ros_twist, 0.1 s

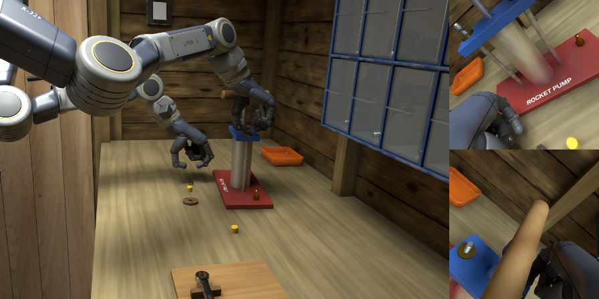R 647 66 161, -4 3 -100, 98 19 -3, 7, tips 17 30 107, 18 62 108, 6 43 74, -10 40 66, -22 40 58. L 519 162 40, 0 0 -100, -99 -17 0, 13, tips 17 -27 106, 18 -66 108, 6 -43 74, -10 -40 66, -21 -39 60. Base. Camera 429 -817 377, 17 95 -27, 99 -16 5

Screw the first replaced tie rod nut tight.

right_twist: {linear: {x: -0.010, y: 0.042, z: 0.004}, angular: {x: -0.02, y: -0.03, z: -0.03}}
right_gripper: {position: 0.005}
right_thumb: {thumb_x: 0.000, thumb_y: 0.000, thumb_z: 0.000}
right_index: {index_x: 0.000, index_y: 0.000, index_z: 0.000}
right_middle: {middle_x: 0.000, middle_y: 0.000, middle_z: 0.000}
right_ring: {ring_x: 0.000, ring_y: 0.000, ring_z: 0.000}
right_little: {little_x: 0.000, little_y: 0.000, little_z: 0.000}
left_twist: {linear: {x: -0.002, y: -0.004, z: 0.002}, angular: {x: 0.00, y: 0.00, z: 0.00}}
left_gripper: {position: 0.013}
left_thumb: {thumb_x: 0.000, thumb_y: 0.000, thumb_z: 0.000}
left_index: {index_x: 0.000, index_y: 0.000, index_z: 0.000}
left_middle: {middle_x: 0.000, middle_y: 0.000, middle_z: 0.000}
left_ring: {ring_x: 0.000, ring_y: 0.000, ring_z: 0.000}
left_little: {little_x: 0.000, little_y: 0.000, little_z: 0.000}
cmd_vel: {linear: {x: -0.002, y: -0.001}, angular: {z: -0.01}}
